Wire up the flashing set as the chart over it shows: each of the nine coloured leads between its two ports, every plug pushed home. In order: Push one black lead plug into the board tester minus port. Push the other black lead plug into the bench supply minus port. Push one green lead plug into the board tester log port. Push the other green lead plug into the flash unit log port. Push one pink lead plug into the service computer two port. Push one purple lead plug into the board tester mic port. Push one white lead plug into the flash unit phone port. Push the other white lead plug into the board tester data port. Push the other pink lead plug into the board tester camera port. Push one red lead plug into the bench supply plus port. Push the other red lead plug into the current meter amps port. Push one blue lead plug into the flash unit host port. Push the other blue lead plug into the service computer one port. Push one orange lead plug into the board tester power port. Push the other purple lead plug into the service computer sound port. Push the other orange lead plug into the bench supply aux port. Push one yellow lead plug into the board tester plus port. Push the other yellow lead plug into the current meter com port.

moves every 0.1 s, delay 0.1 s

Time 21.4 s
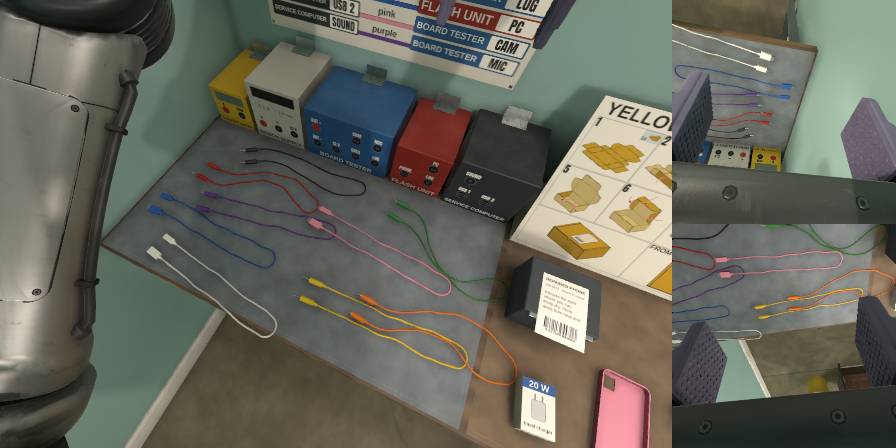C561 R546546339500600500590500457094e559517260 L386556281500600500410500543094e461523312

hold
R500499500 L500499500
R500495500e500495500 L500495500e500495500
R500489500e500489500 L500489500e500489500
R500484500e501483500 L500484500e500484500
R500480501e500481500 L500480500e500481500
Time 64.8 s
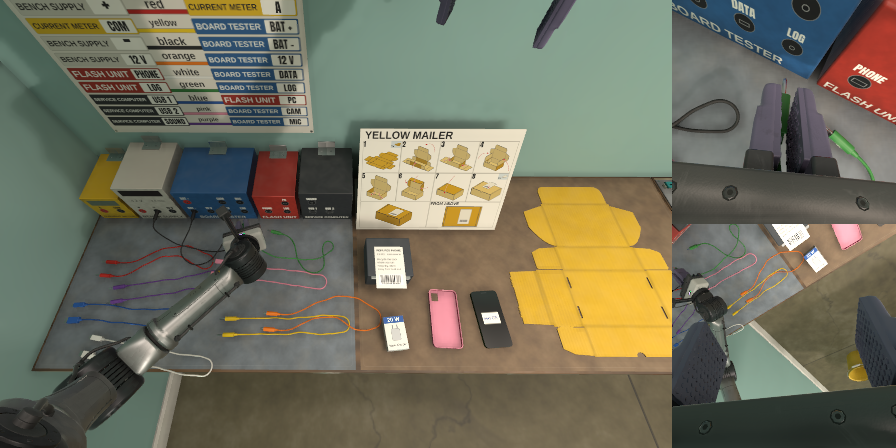C561 R546546339500600500590500457094e559517260 L439684351475553581595500530009e400650252

L490504504500519500500
L493511509500517499500
L496516515500513499500
L499513518500508500500
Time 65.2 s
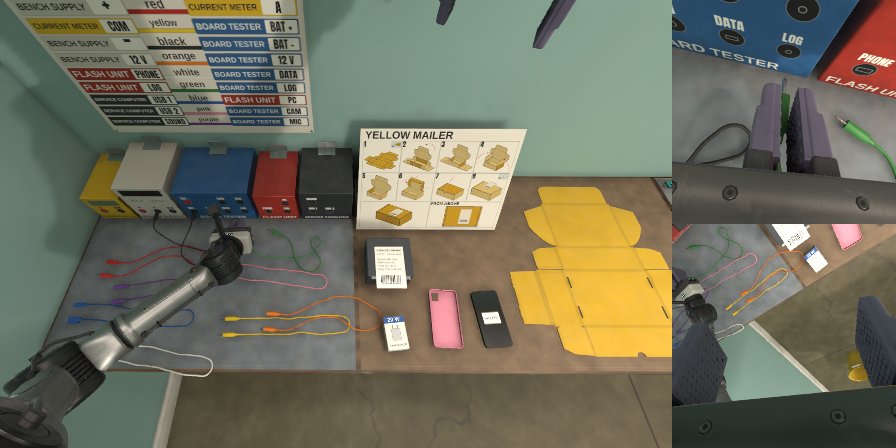C561 R546546339500600500590500457094e559517260 L435687354496554584600500505009e386642253

L500506516
L499501510
L500500503
hold
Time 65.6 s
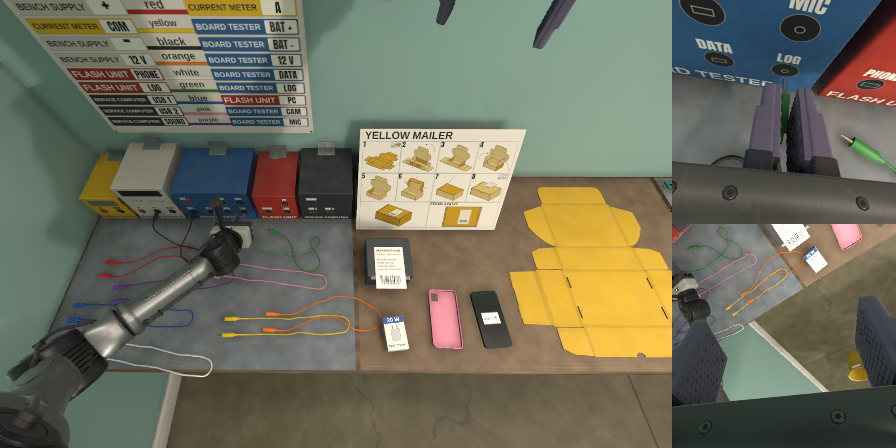C561 R546546339500600500590500457094e559517260 L435690359500553584600500500009e387641258

hold
hold
L499500504
L499501507
L500500509
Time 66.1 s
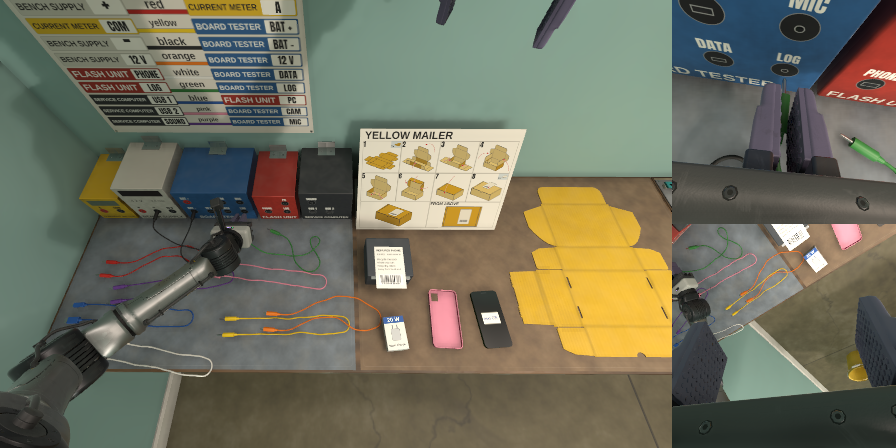C561 R546546339500600500590500457094e559517260 L435690360500554584600500500009e387641259

L500499509
L500498510
L500497513
L500496515
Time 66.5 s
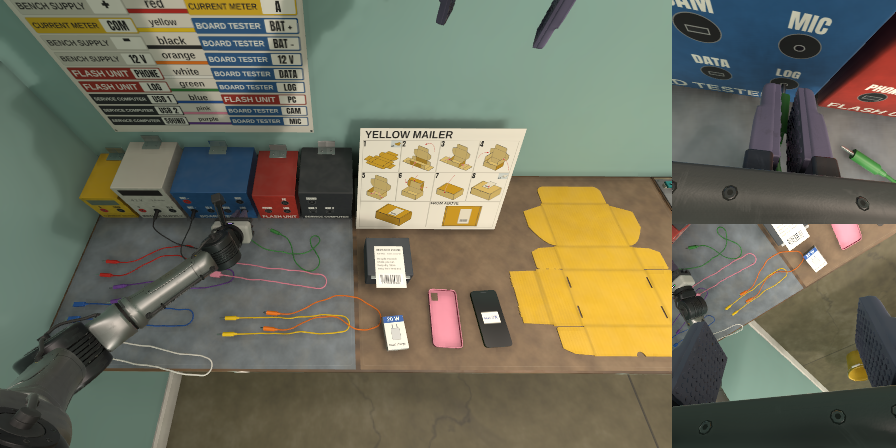C561 R546546339500600500590500457094e559517260 L435690363500554584600500500009e388641262

L500495516
hold
hold
L500496508
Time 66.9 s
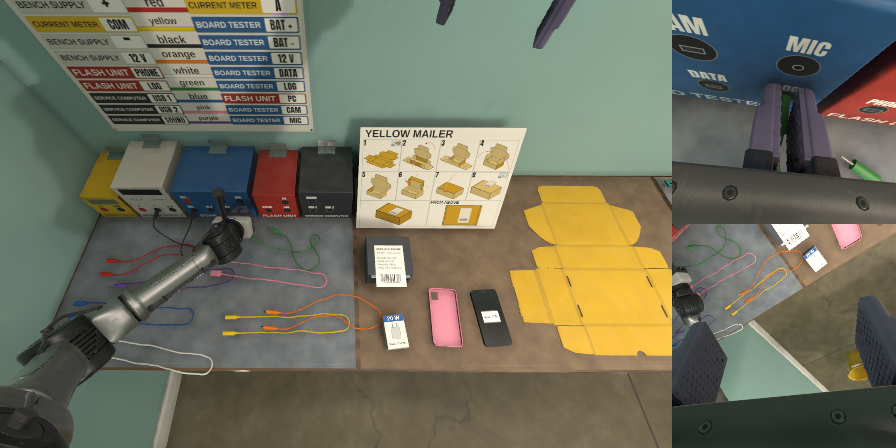C561 R546546339500600500590500457094e559517260 L435690365500556583600500500009e388640265

L500497504
L500498501
L500500499
L500500498
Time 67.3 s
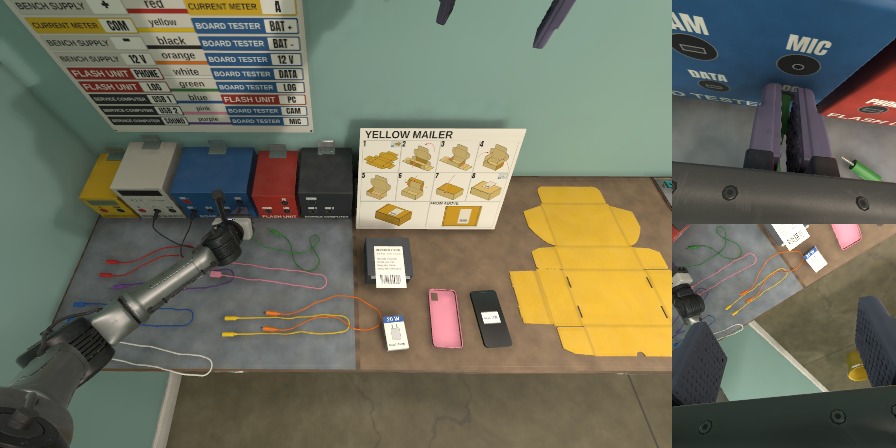C561 R546546339500600500590500457094e559517260 L435690365500554584600500500009e388640263

hold
hold
L500500498500500500513
hold
hold
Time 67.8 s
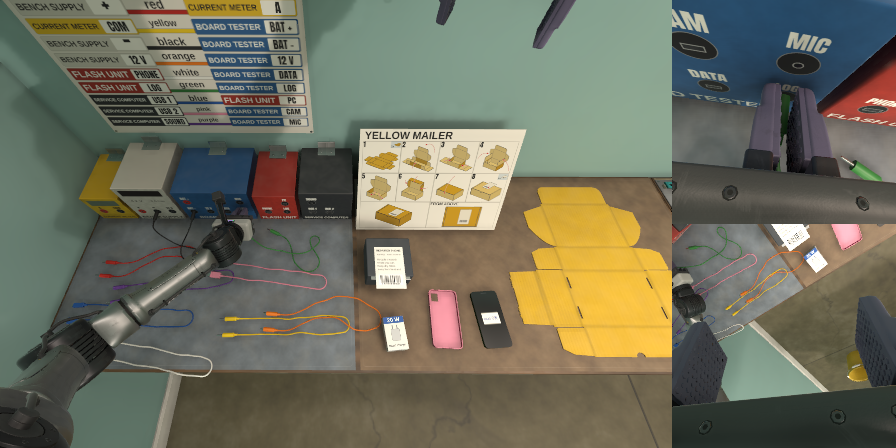C561 R546546339500600500590500457094e559517260 L435690365500553585600500500009e389641262

hold
hold
hold
L500499500
L501493495
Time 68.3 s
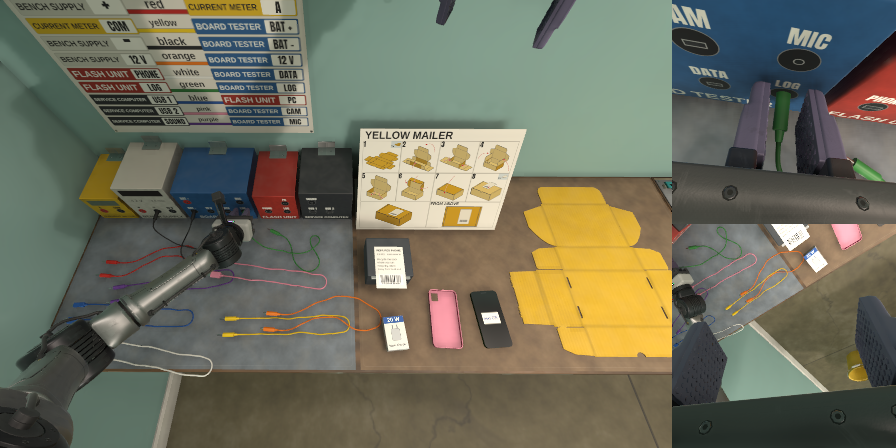C561 R546546339500600500590500457094e559517260 L435690364500553585600500500022e388641262

L502487491500498500518
L506486490500491500500e508508491
L511488491500485500500e523518491
L515493494500481500500
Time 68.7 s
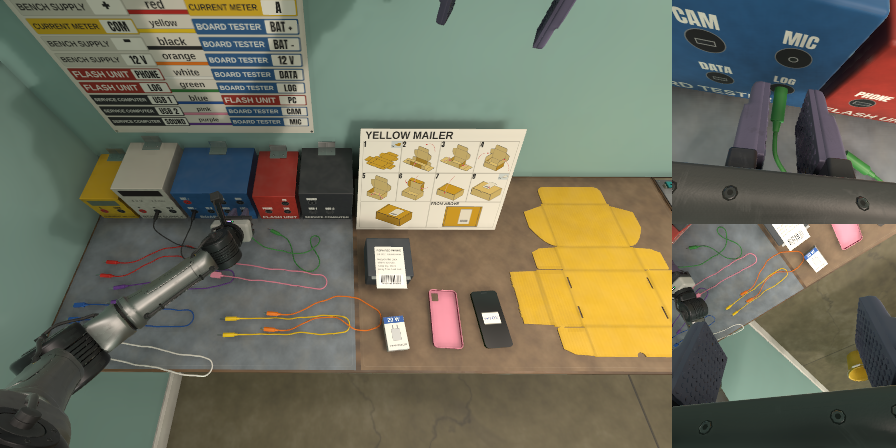C561 R546546339500600500590500457094e559517260 L435686361496553584600500505024e388641260

L514497497500480500500
L513499498500480500500
L514499498501480500500
L514499497500480500500
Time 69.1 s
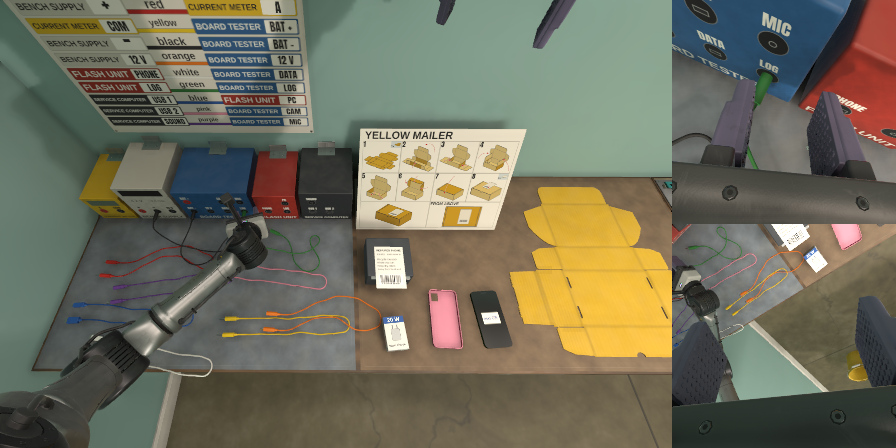C561 R546546339500600500590500457094e559517260 L441684359473554580595500532040e403650259

L514499497500481500500
L514500498500481500500
L514502497500480501500
L514503497500480501500
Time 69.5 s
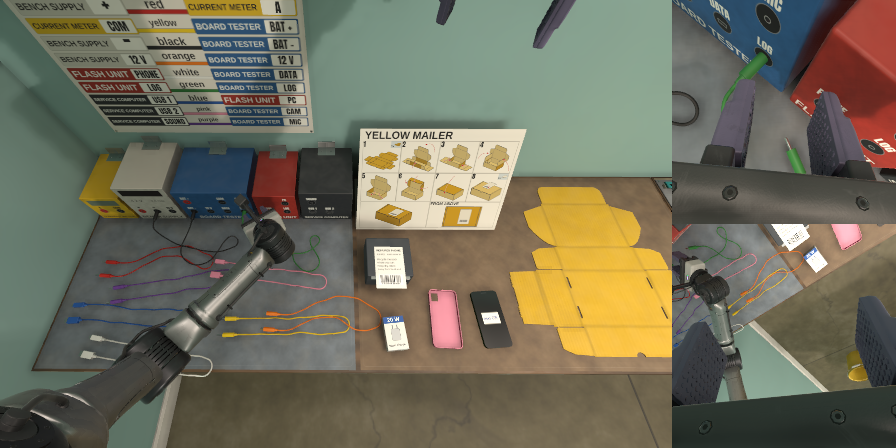C561 R546546339500600500590500457094e559517260 L447683358451553569582500558040e420654261

L514505497500481500500
L514508497500481500500
L514510496500481500500
L512511497500483500500
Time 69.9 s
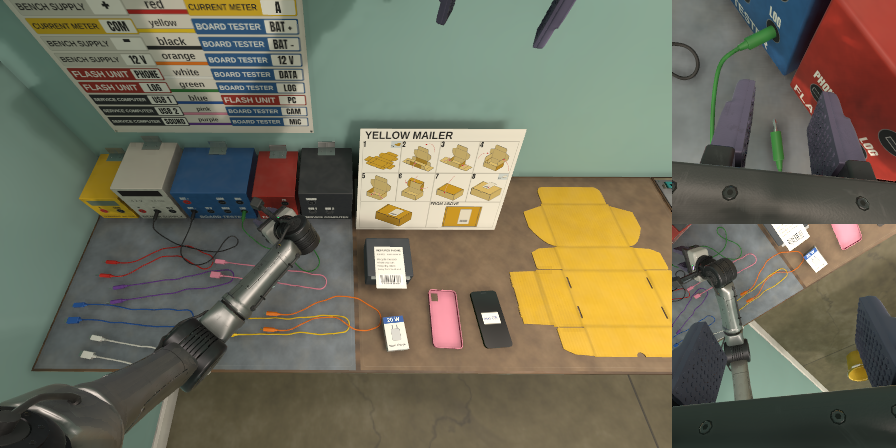C561 R546546339500600500590500457094e559517260 L453686357433553552562500579040e436654266

L509511497500487500500
L504507498500493500500
hold
L500500500
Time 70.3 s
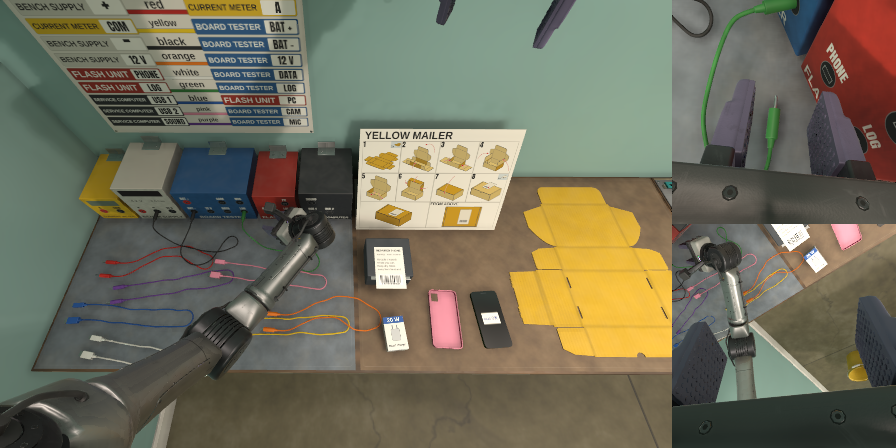C561 R546546339500600500590500457094e559517260 L457690356425553539546500589040e447652270

L500500501500500500500
hold
L500500500
L500501499500500500482
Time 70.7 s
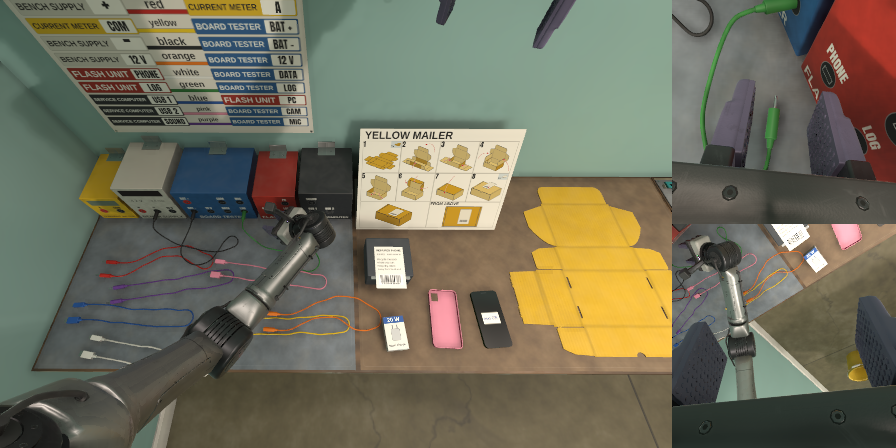C561 R546546339500600500590500457094e559517260 L457690356424553539546500589040e447651271

L500506499
L500513499
L500517499
L500519499
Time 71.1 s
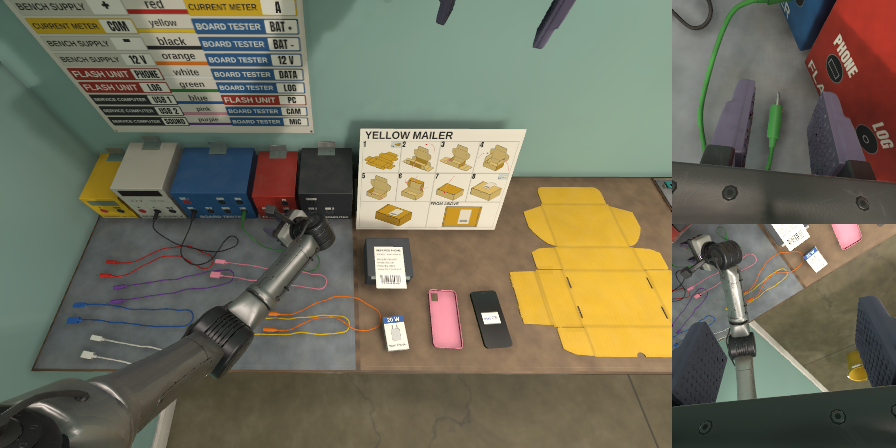C561 R546546339500600500590500457094e559517260 L457693356424553539545500589040e448651271

L500516500499501499500
L500512500
L499506500
hold
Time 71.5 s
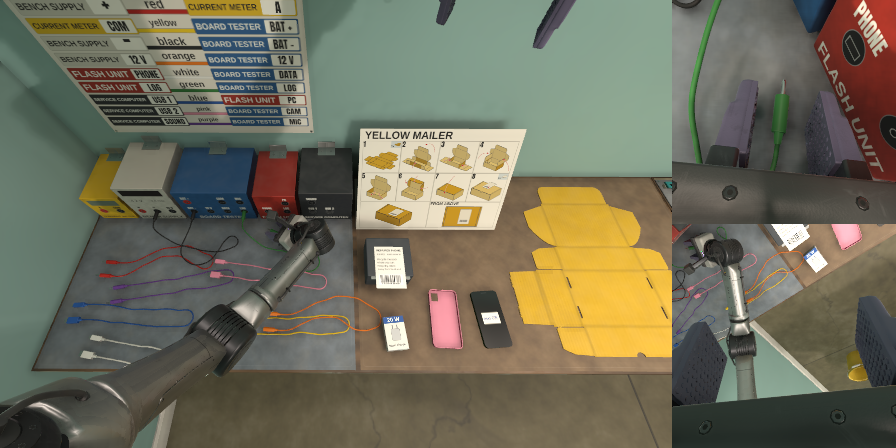C561 R546546339500600500590500457094e559517260 L457700355425554539546500589032e449651272

L500500500
L500500500500500500478
hold
hold
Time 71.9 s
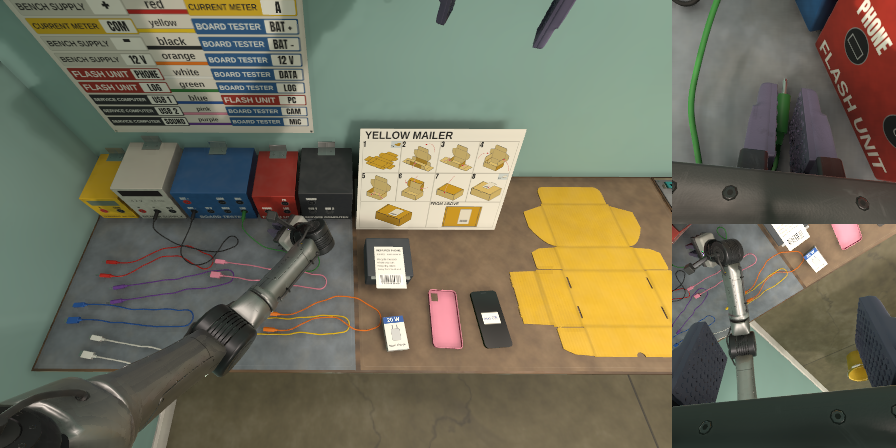C561 R546546339500600500590500457094e559517260 L457700355425554539546500589011e449651272

hold
hold
hold
L500491500
L501482501500502500500
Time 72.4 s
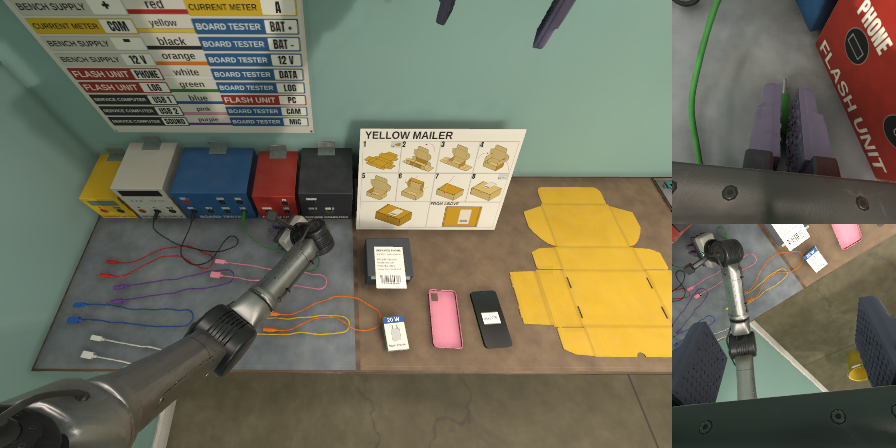C561 R546546339500600500590500457094e559517260 L457698355425554539546500589009e449651271

L502474501500508500500
L503470499500514501500
L504474498500518501500
L505481498500519500500
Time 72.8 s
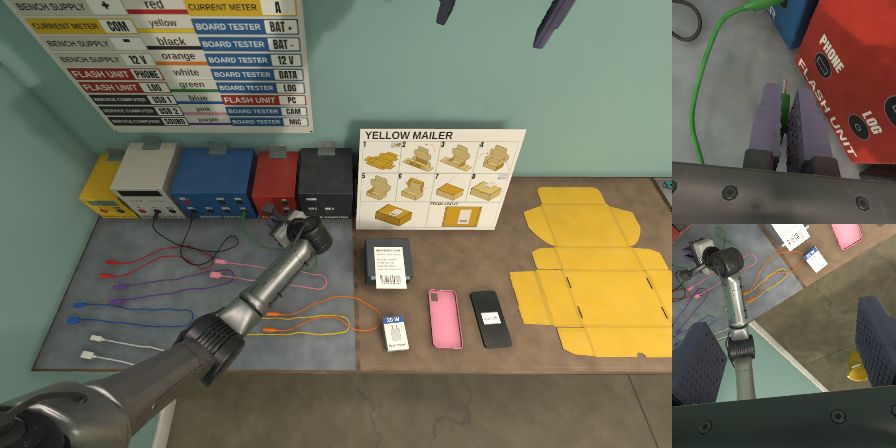C561 R546546339500600500590500457094e559517260 L458688355431554549558500581009e443653268

L506488499501520500500
L506493498500520500500
L506498498500520500500
L506499498500520500500
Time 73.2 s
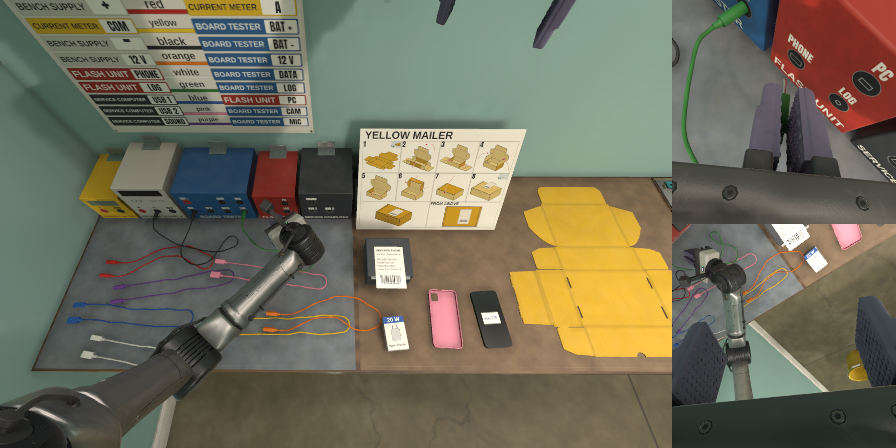C561 R546546339500600500590500457094e559517260 L460683354448553567579500561009e432655262

L507500498500520500500
L507501497500519499500
L507501497500519499500
L506501497500520500500
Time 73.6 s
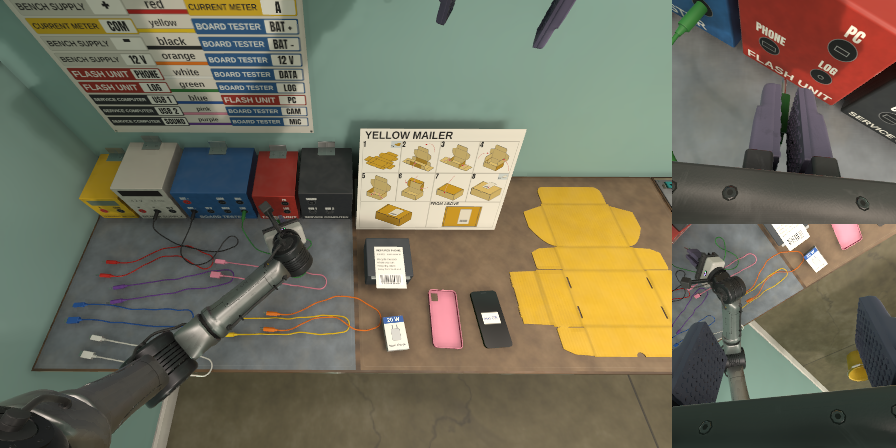C561 R546546339500600500590500457094e559517260 L463684353469554579593500537009e421655260

L507501497500520500500e474494497
L506503498500519500500e477493499
L506510504500517500500
L504516512500513500500
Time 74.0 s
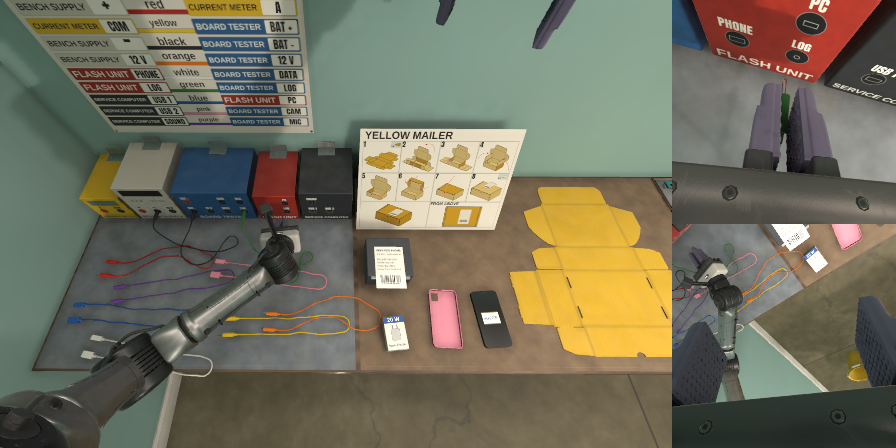C561 R546546339500600500590500457094e559517260 L466685352492554584600500509009e411653259

L502513517500508499500
L501506516
L500501510
hold
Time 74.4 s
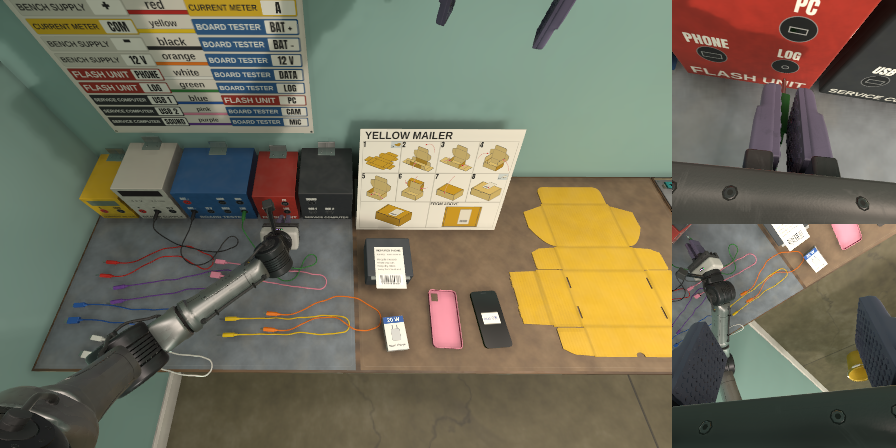C561 R546546339500600500590500457094e559517260 L467689359501554584600500499009e409650263

hold
hold
hold
L501501503
L501502506500500501500
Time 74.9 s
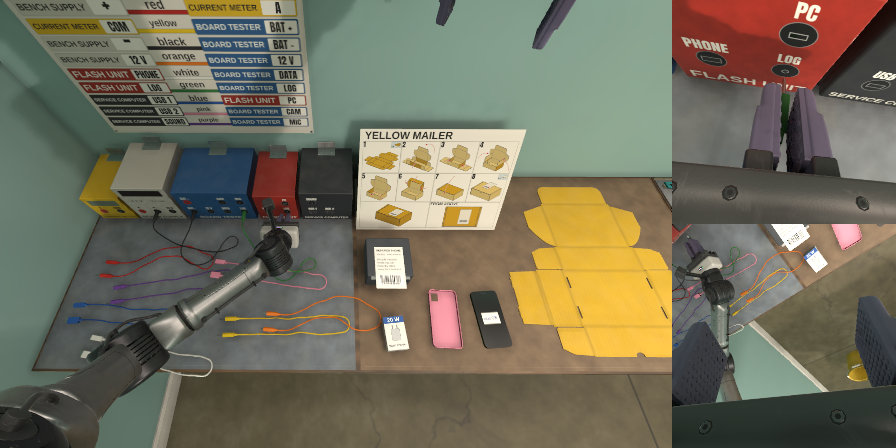C561 R546546339500600500590500457094e559517260 L467689359501554584600500499009e409650264

L500501509
L500499510
L499498510
L500497513500500500500
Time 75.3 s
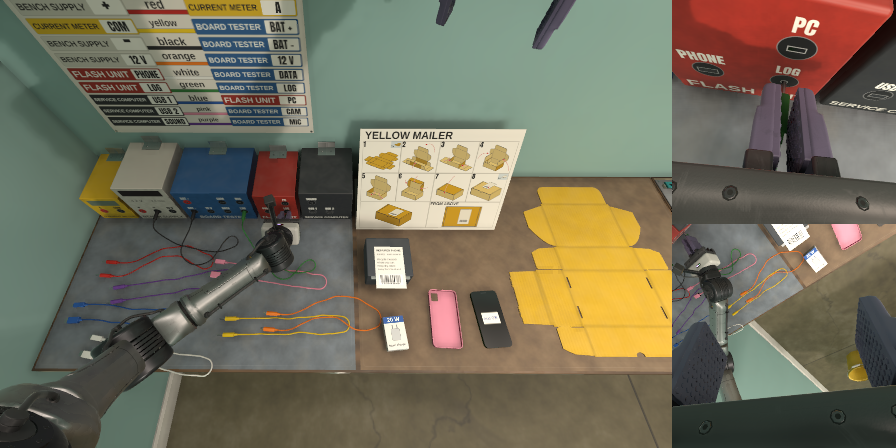C561 R546546339500600500590500457094e559517260 L467690362500554584600500499009e410650266

L500496515
L500495515
L500495515
L500495511
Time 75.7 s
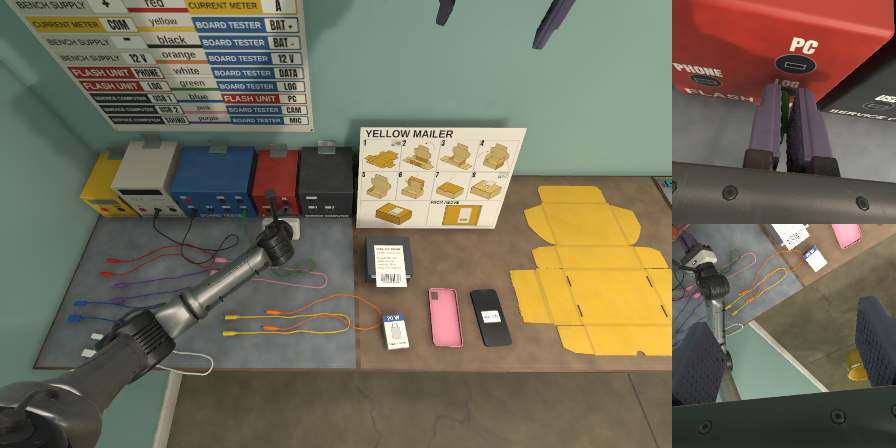C561 R546547339500600500590500457094e559517260 L467690365500556583600501499009e411649269

L500496507
L500497504
L500499501
L500500498
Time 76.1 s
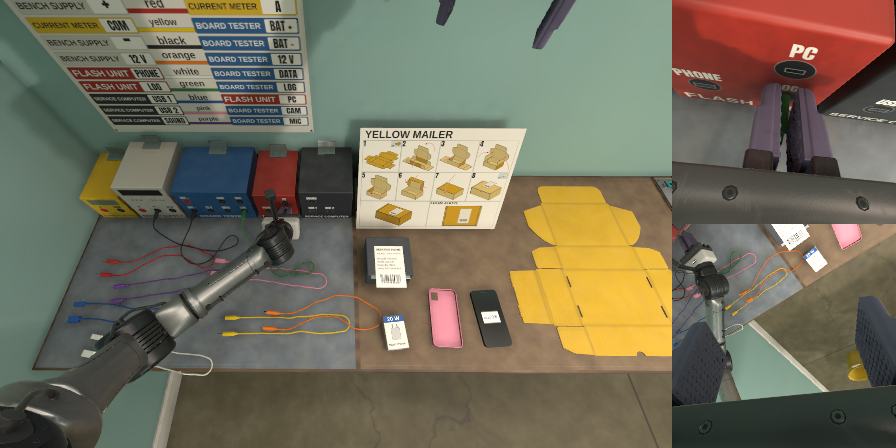C561 R546546339500600500590500457094e559517260 L467690365500555583600501499009e411649269

hold
hold
hold
L500500498500500500513
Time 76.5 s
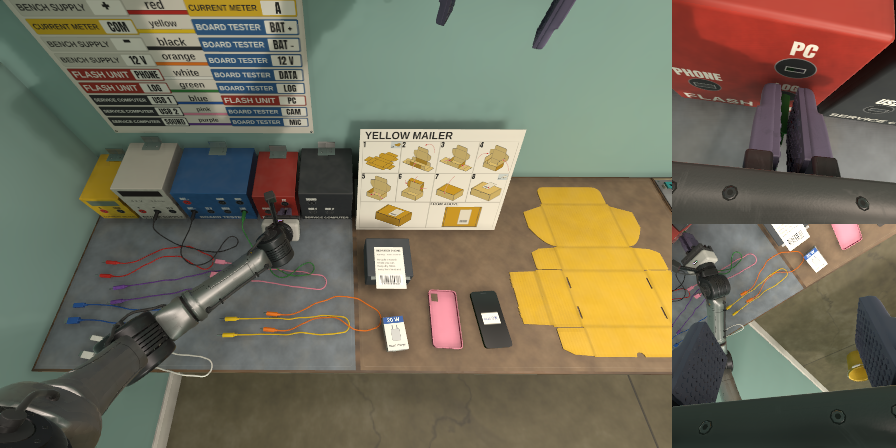C561 R546546339500600500590500457094e559517260 L467690364500554584600500499009e411649268

hold
hold
hold
hold
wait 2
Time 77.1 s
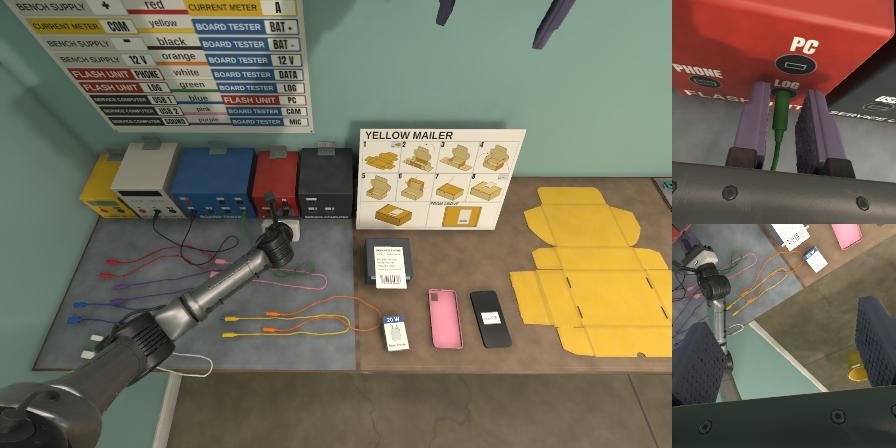C561 R546546339500600500590500457094e559517260 L467690364500554584600500499022e411649268

hold
L500497497
L500490493
L495482488500496500500
L487474483500490500500
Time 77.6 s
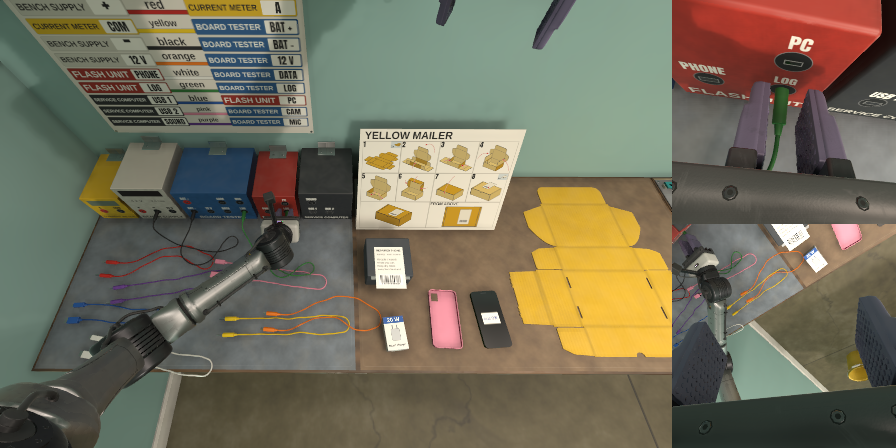C561 R546546339500600500590500457094e559517260 L467687362500554584600501500022e410649267

L482472481500485500500
L479476482500482500500e502507484
L477483484500481500518e506508484
L477489484500481500500
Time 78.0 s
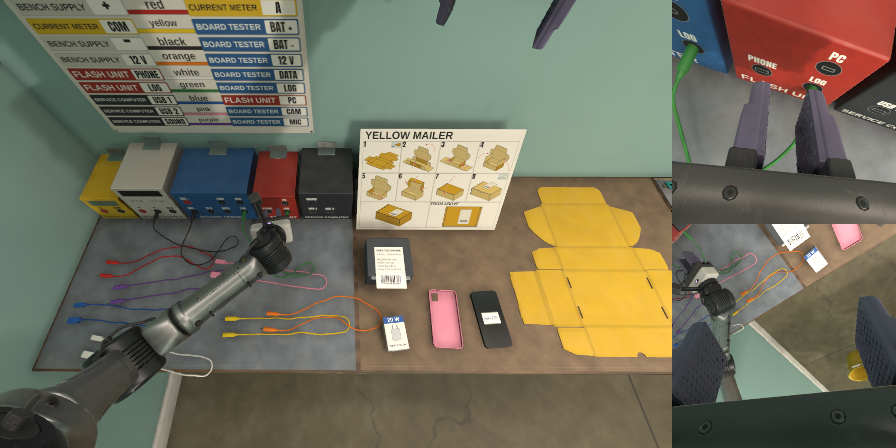C561 R546546339500600500590500457094e559517260 L459677354482554582598500522022e407650261

L476493483500480501500
L477497483501480501500
L477500482501480500500
L477502482500480500500
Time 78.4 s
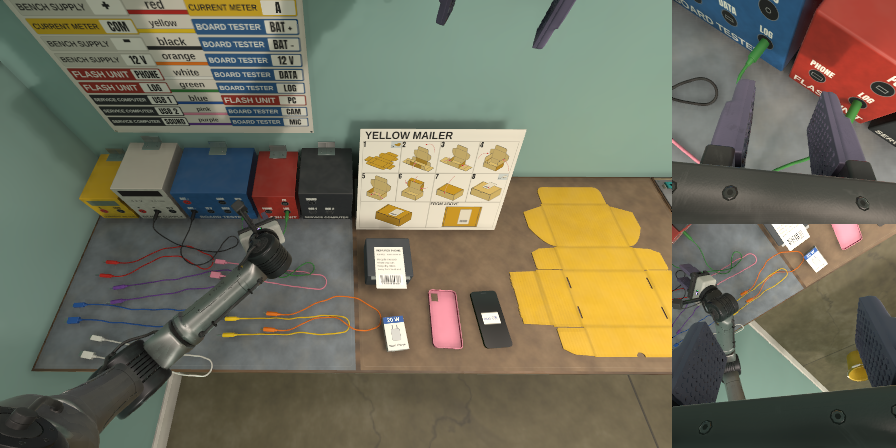C561 R546546339500600500590500457094e559517260 L449674347460554574588500548040e410653255

L477502482500481501500
L477502482500481501500
L477503482500481500500
L478505482500480500500
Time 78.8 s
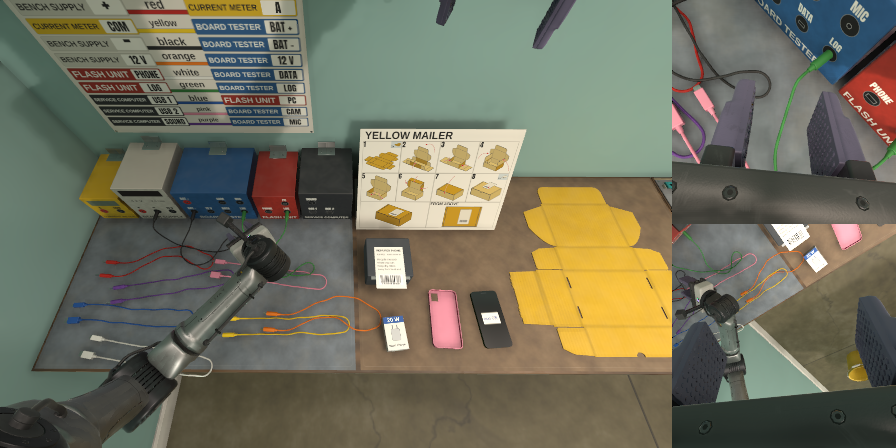C561 R546546339500600500590500457094e559517260 L439675339441553560571500570040e413655250

L478507482500480501500
L479509482500481501500
L479512482500481500500
L479514482500481500500e514504489
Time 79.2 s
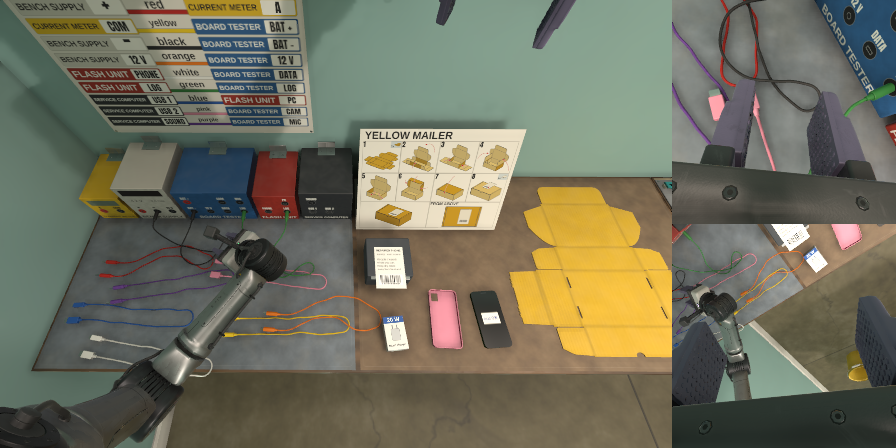C561 R546546339500600500590500457094e559517260 L430678332426553541549501587040e416657247

L480517482500481500500e523506486
L481520482500481500500e531507485
L483521484500483501500e529505488
L487518488500486501500
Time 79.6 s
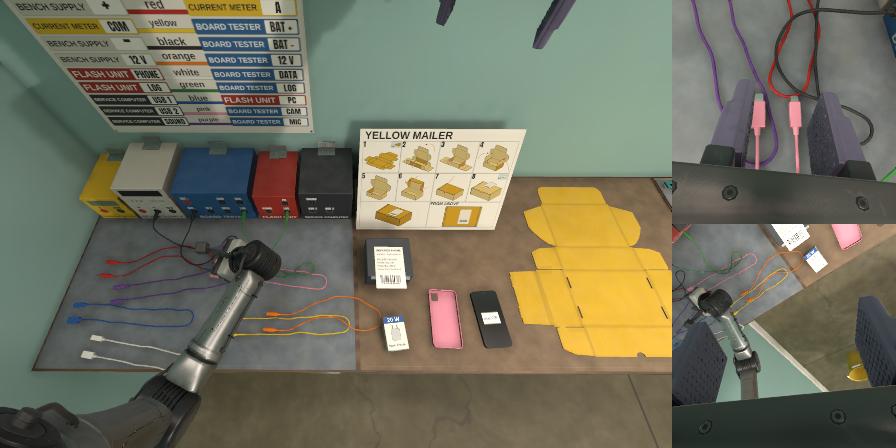C561 R546546339500600500590500457094e559517260 L421686324418553519523500597040e425659241

L492512493500491500500
L496505497
hold
hold
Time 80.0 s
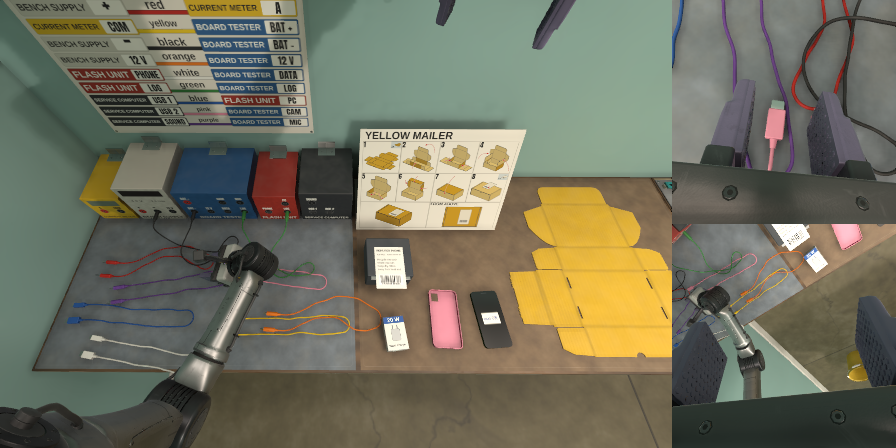C561 R546546339500600500590500457094e559517260 L418690321416553510512500599040e430660240

hold
L500506501500500500487
L500513501500501500500
L500518500
